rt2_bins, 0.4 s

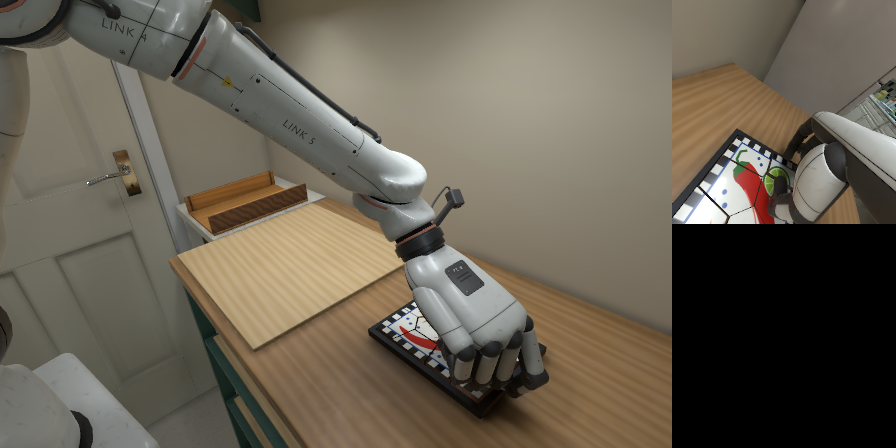R 499 -386 23, 1 -4 -100, -30 -95 3, 19, tips 24 38 155, 24 92 157, 9 64 89, -15 61 80, -31 59 73. Base. Camera 114 -495 455, 68 59 -44, 61 -78 -11

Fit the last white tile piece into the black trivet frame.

0 126 127 148 126 126 128 201 127 123 128 127 135 128 128 127 134 129 124 132 128 125 131 128 128 128
